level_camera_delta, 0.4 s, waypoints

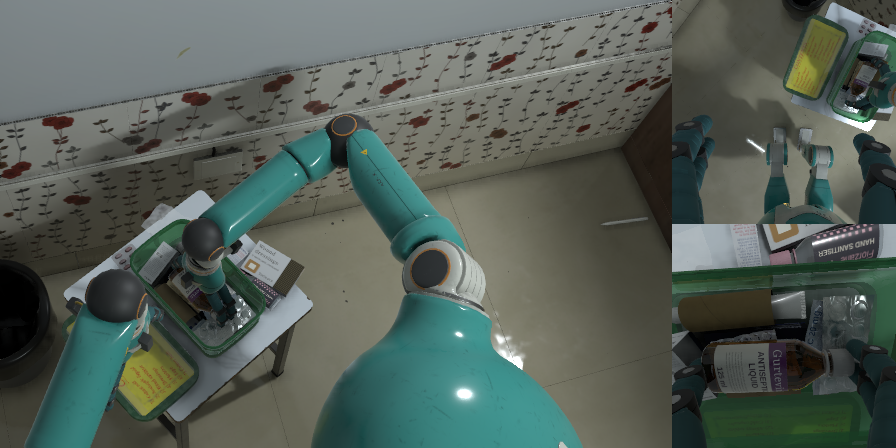R -38 1668 655, 0 100 -1, 69 0 -72, 126, tips 0 -77 144, 12 65 147, -12 66 147. L -130 1343 424, 0 100 0, 46 0 89, 126, tips 0 75 145, 12 -74 147, -12 -74 147. Camera 2189, 11 89 44, 99 -13 0

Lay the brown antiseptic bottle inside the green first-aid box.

R500500500500500500500t500499500i500502500m500502500 L500500500
